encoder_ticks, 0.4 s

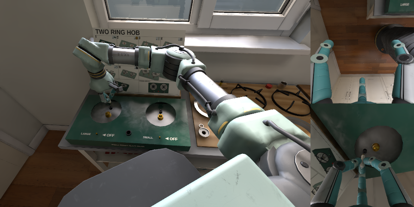R joints 84 12 -81 80 -144 114 113, 579 -20 108, 16 -2 -99, -9 99 -3, 6, tips 0 -10 146, 10 6 147, -10 5 146. L joints 125 64 -104 106 -117 129 -93, 419 372 284, 0 0 -100, 0 -100 0, 142, tips 0 82 147, 71 -41 147, -71 -41 147. Torso joints 305. Base. Head -25 49. Camera 97 -30 557, 59 -29 -75, -43 -90 0
3006,2182,1123,2958,412,3350,3336,6,0,-10,146,10,6,147,-10,5,146,3472,2773,867,3257,721,3516,985,142,0,82,147,71,-41,147,-71,-41,147,305,0,0,2048,1759,2601

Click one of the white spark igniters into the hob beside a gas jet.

2991,2165,1124,2932,402,3332,3336,0,0,2,140,-7,-5,135,6,-3,137,3473,2772,867,3257,721,3517,985,142,0,82,147,71,-41,147,-71,-41,147,305,0,0,2048,1759,2601
